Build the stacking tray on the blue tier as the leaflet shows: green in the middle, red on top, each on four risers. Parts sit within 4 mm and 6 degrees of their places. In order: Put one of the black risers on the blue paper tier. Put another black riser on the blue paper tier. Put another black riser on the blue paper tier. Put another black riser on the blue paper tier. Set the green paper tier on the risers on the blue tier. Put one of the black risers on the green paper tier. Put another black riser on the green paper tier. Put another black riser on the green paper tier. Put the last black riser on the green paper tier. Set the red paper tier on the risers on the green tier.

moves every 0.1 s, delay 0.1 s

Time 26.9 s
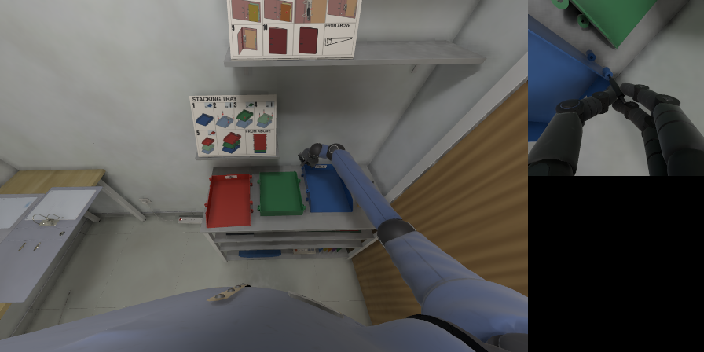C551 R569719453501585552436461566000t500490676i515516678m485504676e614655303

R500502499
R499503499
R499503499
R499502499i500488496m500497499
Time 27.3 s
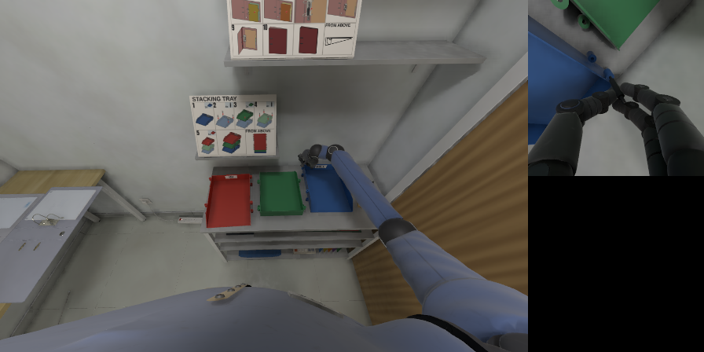C551 R570720453501585552436461566000t500490676i515516678m485504676e615655303

R499501499
hold
hold
hold
hold
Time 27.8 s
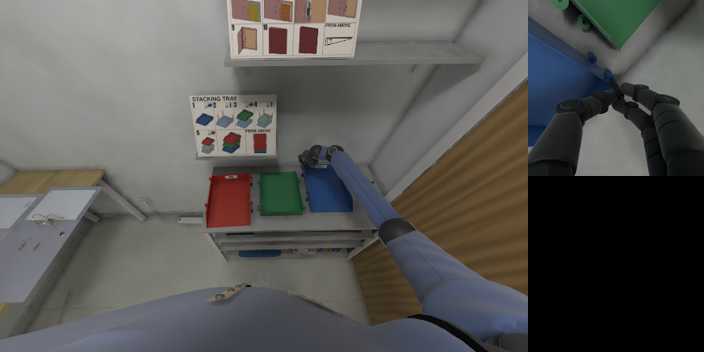C551 R570721453501585552436461566000t500490676i515516678m485504676e615655303

R498500499
R499502499
R499503499
R499502499
hold
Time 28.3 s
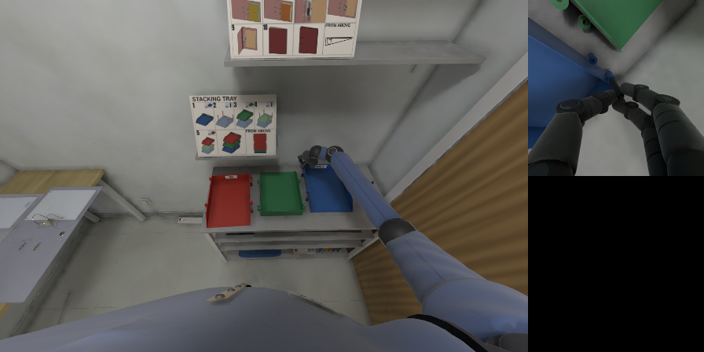C551 R570722453501585552436461566000t500490676i515516678m485504676e615655303

R499499499
hold
hold
Rt500504499i500494498m500499500
Rt500499500i500499500m500499500
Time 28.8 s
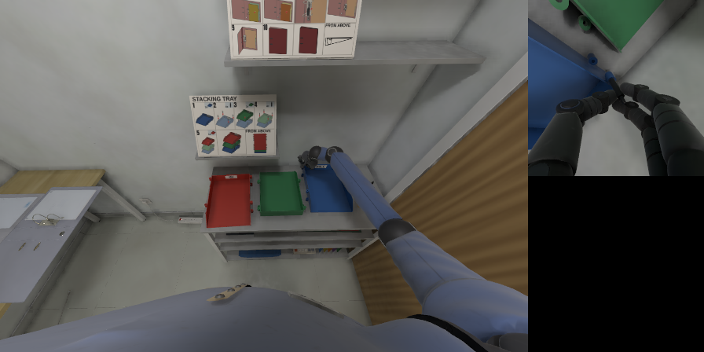C551 R570723453501585552436461566000t500490676i515516678m485504676e615655303

Rt500498500i500501500m500501500
Rt500497500i500503500m500503500
Rt500496500i500504500m500505500
Rt500491500i500508500m500512501
